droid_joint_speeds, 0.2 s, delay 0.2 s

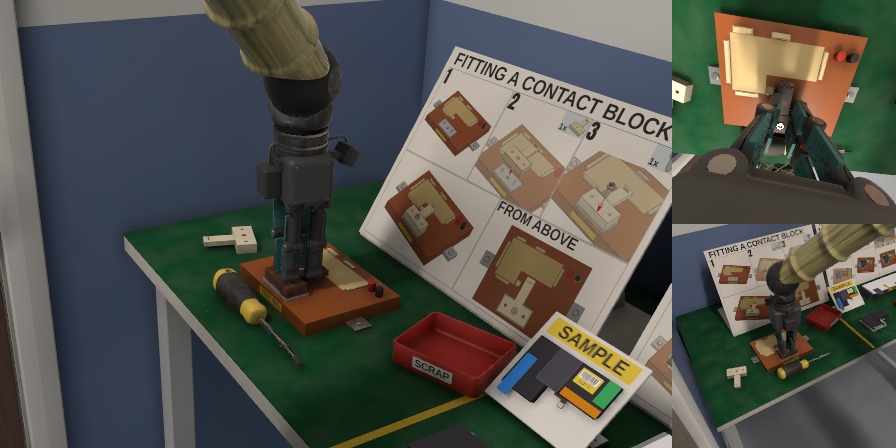R joints 148 3 11 101 -10 -48 42, 744 -149 54, 0 0 -100, -47 -88 0, 17. Torso joints 407. Base. Camera 48 -749 529, 72 56 -42, 63 -78 4

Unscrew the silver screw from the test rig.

[0.06, -0.42, -0.37, 0.09, 0.75, 0.03, 1.50, 0.85, 0.000, 0.000, 0.000, 0.00]
